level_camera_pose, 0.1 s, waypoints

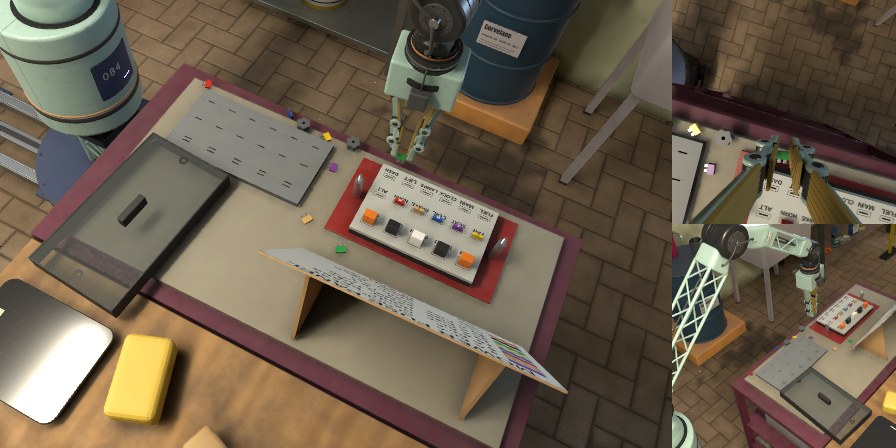R 205 879 678, 0 100 0, 95 0 -30, 17. Base. Camera 1800, 7 87 49, 100 -8 0
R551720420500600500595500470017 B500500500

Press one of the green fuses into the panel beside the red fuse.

R550711418490599496599509490000
